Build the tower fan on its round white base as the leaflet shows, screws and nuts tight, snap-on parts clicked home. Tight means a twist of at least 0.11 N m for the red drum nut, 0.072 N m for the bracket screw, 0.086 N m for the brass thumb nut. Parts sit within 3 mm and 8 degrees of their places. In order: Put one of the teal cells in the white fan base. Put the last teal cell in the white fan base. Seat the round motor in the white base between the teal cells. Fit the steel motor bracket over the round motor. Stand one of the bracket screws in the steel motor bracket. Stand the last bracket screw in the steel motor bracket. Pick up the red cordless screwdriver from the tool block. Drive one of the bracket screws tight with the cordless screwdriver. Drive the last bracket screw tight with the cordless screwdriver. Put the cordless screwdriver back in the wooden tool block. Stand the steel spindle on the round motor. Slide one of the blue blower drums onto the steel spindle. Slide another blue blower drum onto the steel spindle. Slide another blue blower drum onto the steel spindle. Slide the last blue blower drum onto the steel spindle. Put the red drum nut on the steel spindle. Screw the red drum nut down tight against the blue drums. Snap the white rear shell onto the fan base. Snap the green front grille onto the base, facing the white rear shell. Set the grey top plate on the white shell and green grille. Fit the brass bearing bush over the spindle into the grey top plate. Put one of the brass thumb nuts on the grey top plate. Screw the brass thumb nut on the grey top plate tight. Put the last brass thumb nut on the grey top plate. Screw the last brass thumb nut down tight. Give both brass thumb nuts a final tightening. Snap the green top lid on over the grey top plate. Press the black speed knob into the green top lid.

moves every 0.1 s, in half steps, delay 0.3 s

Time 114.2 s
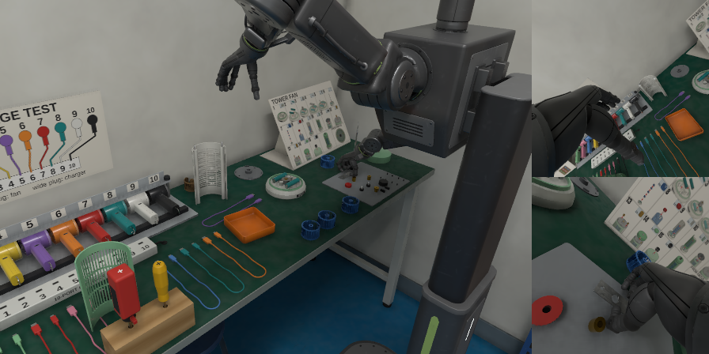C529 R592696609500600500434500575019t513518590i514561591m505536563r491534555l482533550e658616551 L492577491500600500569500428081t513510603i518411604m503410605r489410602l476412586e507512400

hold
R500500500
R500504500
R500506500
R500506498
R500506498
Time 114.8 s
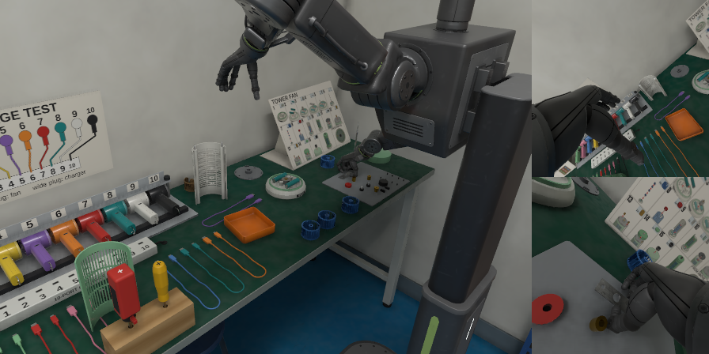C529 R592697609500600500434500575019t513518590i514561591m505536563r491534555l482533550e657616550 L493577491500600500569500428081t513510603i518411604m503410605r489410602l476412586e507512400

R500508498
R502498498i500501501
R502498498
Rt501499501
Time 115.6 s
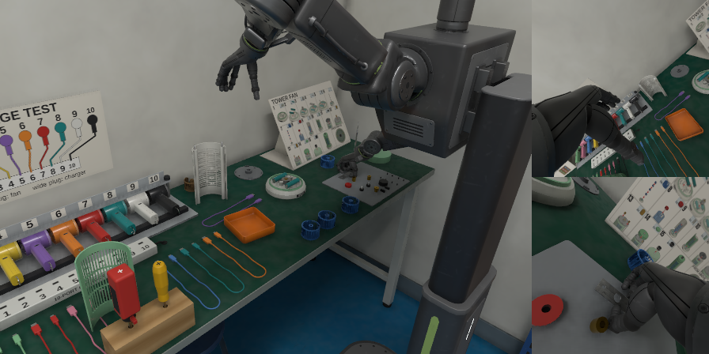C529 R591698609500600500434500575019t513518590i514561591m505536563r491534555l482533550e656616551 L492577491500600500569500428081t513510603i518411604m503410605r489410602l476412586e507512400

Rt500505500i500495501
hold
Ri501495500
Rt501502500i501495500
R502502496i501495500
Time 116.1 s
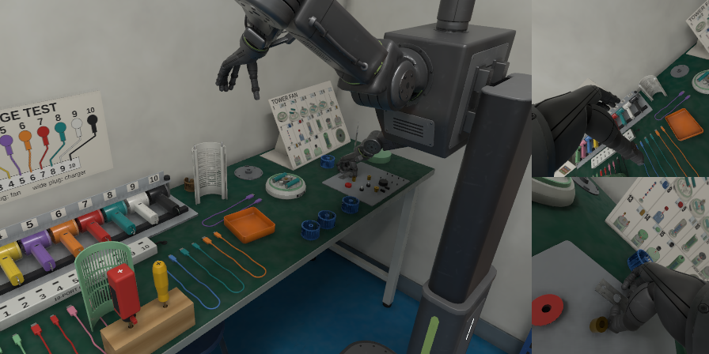C529 R592697609500600500434500575019t514517591i514561592m505536563r491534555l482533550e656616551 L493577490500600500569500428081t513510603i518411604m503410605r489410602l476412586e507512400

Rt500502500i500495500
Rt500500499i500499499
Rt500504498i501496498m500500498r500500499l501500499
Rt500508496i501492496m500500497r500500497l501500498
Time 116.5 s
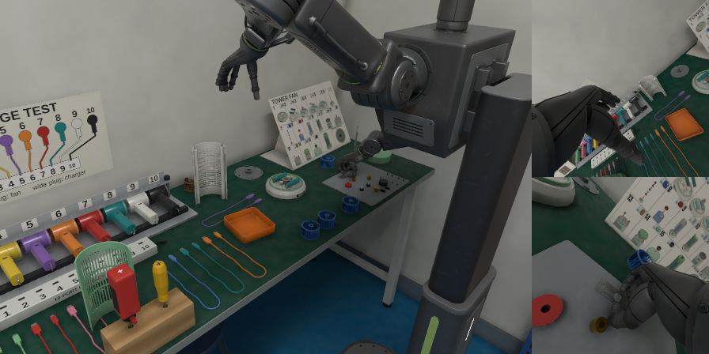C529 R592698610500600500434500575011t515522591i515554592m505536563r491534555l482533550e656616551 L492577491500600500569500428081t513510603i518411604m503410605r489410602l476412586e507512400

Rt500510496i501491496
Rm500500497l501500498
Rr500500498l501500498
Rm500500497r500500498
Rr500500498l500500498
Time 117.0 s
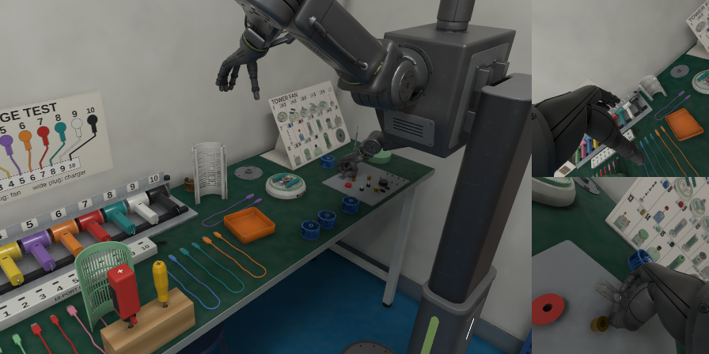C529 R592698609500600500434500575011t514522591i515554591m505536560r491534553l482533548e657616550 L493577490500600500569500428081t513510603i518411604m503410605r489410602l476412586e507512400

hold
Ri502490495m500500498r500500498l500500498
hold
hold
Rm500501498r500501498l500501499
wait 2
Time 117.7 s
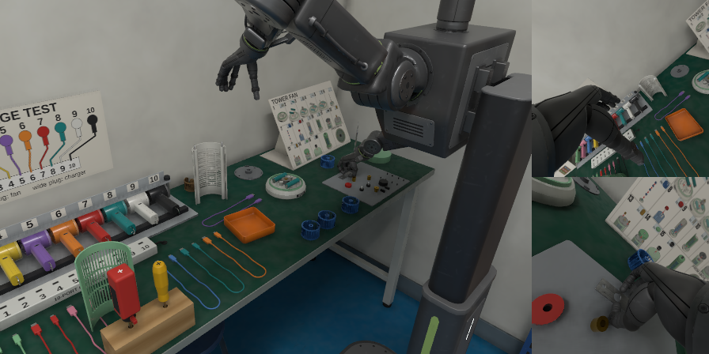C529 R592698609500600500434500575011t514522591i515554591m505537554r492534549l482533544e656616550 L492577490500600500569500428081t513510603i518411604m503410605r489410602l476412586e507512400

R500494500
R500484500
R500464500
R496448498
R475438487502498500500
R447438474
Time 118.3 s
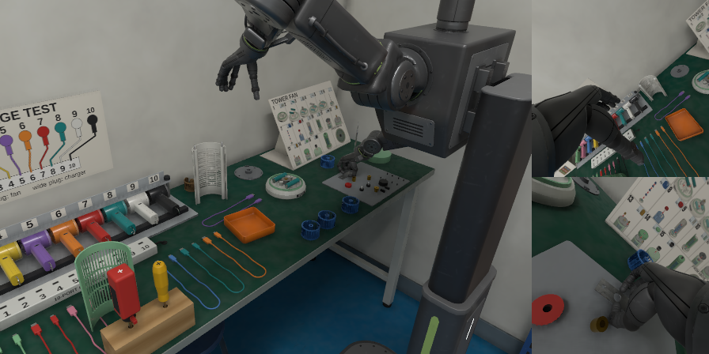C529 R591697609500600500434500575011t514522591i515554591m505538553r492534548l482534544e657616551 L492577491500600500569500428081t513510603i518411604m503410605r489410602l476412586e507512400

R412450459502496500500
R387460450
R372470443500494502500
R366472440502494502500
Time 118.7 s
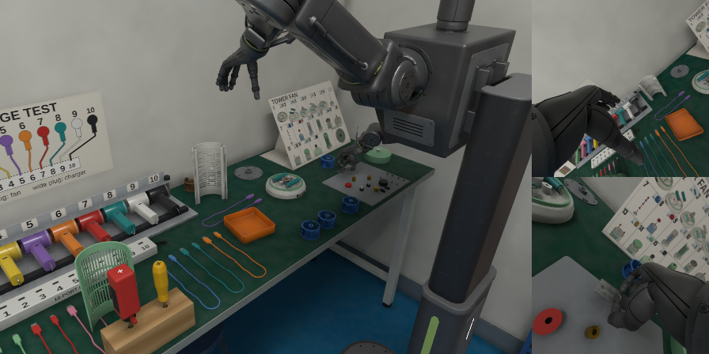C529 R588688608500600501433500574011t514522591i515554591m505538553r492534548l482534544e660615550 L493577491500600500569500428081t513510603i518411604m503410605r489410602l476412586e507512400

R366474438
R366474438502496502500
R366474440502494502500
R366474440
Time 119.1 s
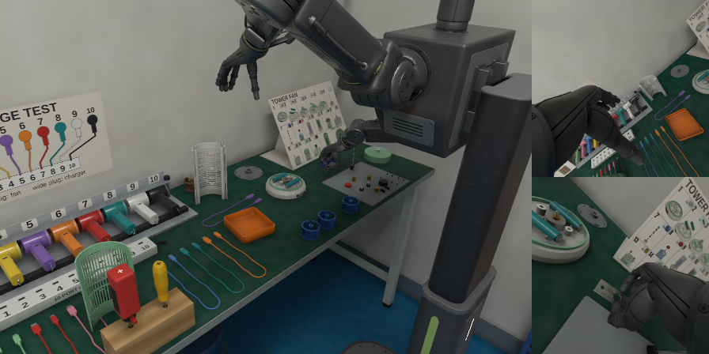C529 R569683600500600501431499573011t514522591i515554591m505538553r492534548l482534544e649620548 L492577491500600500569500428081t513510603i518411604m503410605r489410602l476412586e507512400

R370478442502494502500
R382486446
R414508460
R449528474500498500500
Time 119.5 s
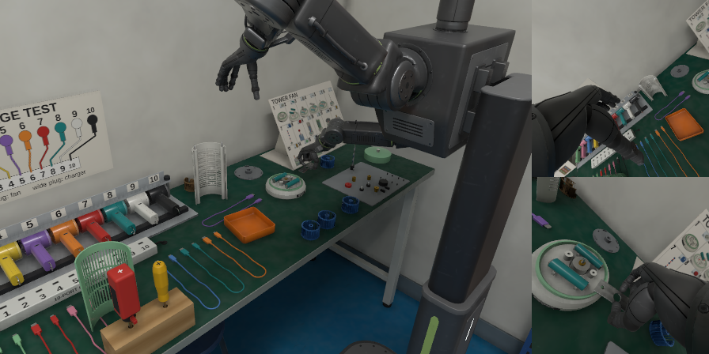C529 R547679590499600502430498571011t514522591i515554591m505538553r492534548l482534544e632623544 L492577490500600500569500428081t513510603i518411604m503410605r489410602l476412586e507512400

R478530485
hold
hold
hold
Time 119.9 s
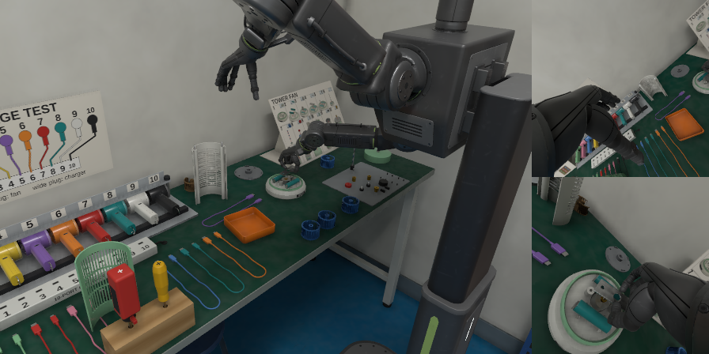C529 R530680583499600502428498570011t514522591i515554591m505538553r492534548l482534544e618622541 L492577490500600500569500428081t513510603i518411604m503410605r489410602l476412586e507512400

hold
hold
hold
hold
